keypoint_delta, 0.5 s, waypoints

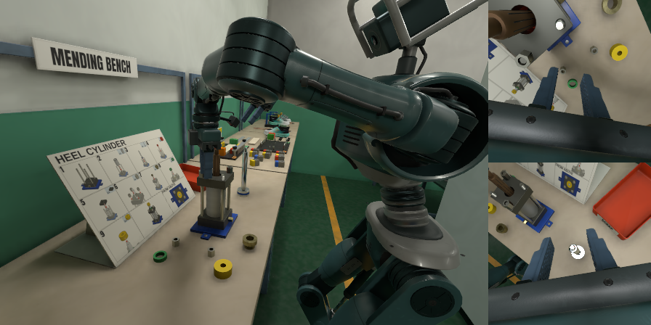R 21 114 930, -55 77 -33, -52 0 86, 46. L -92 217 597, 0 100 -1, 39 -1 -92, 32. Base. Camera 430, 2 30 95, 100 -5 0

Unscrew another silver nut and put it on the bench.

L483478552477501495522501503 B500500500
